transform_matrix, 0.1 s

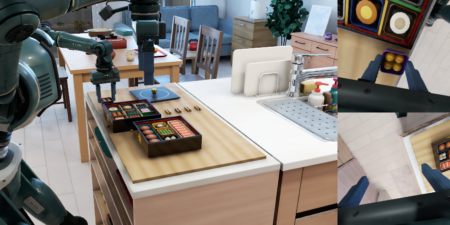R 392 -273 359, 0 0 -100, 0 100 0, 110. L 299 385 72, 0 0 -100, -97 -26 0, 48. Base. Camera 299 -1109 590, 16 92 -37, 99 -17 0
right matrix: -1.000 0.000 0.000 0.392 0.000 1.000 0.000 -0.273 0.000 0.000 -1.000 0.359; gripper: 0.110
left matrix: 0.258 -0.966 0.004 0.299 -0.966 -0.258 -0.003 0.385 0.004 -0.003 -1.000 0.072; gripper: 0.048
base: 0.000 0.000 0.000

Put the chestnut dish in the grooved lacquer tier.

right matrix: -1.000 0.000 0.000 0.391 0.000 1.000 0.000 -0.273 0.000 0.000 -1.000 0.359
left matrix: 0.253 -0.967 0.000 0.313 -0.967 -0.253 0.000 0.370 0.000 0.000 -1.000 0.114; gripper: 0.034
